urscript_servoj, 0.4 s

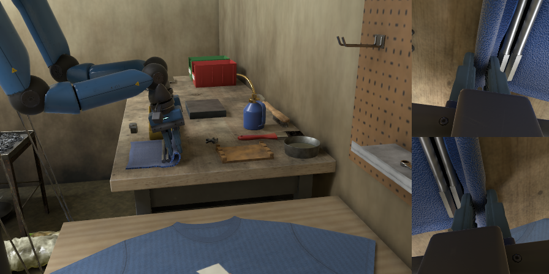R joints -17 10 88 -4 -88 -71, 529 -93 38, 20 -1 -98, 98 -4 20, 17. L joints -22 14 84 -4 -86 -70, 535 46 38, 20 -1 -98, -98 4 -21, 17. Torso joints 832. Base. Camera 480 -1161 450, 12 93 -33, 99 -14 -3
servoj([-0.2986, 0.1816, 1.5421, -0.0673, -1.5285, -1.2389]) # right
rq_move(210) # right
servoj([-0.3864, 0.2370, 1.4651, -0.0640, -1.5043, -1.2238]) # left
rq_move(210) # left
set_torso([0.832])
set_base([0.000, 0.000, 0.0000])

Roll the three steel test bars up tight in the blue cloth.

servoj([-0.3894, -0.0504, 1.7526, -0.2130, -1.2560, -1.1236]) # right
rq_move(255) # right
servoj([-0.4724, 0.0049, 1.6897, -0.2092, -1.2457, -1.1069]) # left
rq_move(254) # left
set_base([0.000, 0.000, 0.0001])
